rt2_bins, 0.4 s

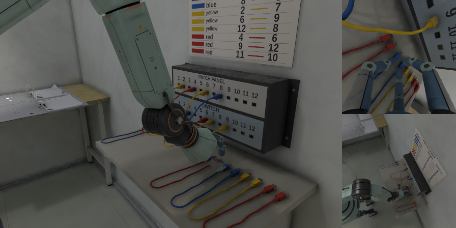R 596 -101 53, 74 4 -67, 38 -85 37, 20, tips 0 -18 147, 16 9 147, -16 9 146. Base. Camera 126 -531 414, 55 76 -34, 80 -59 -3

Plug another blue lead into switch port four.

0 141 128 116 128 128 128 218 128 128 128 128 128 128 128 128 128 128 128 128
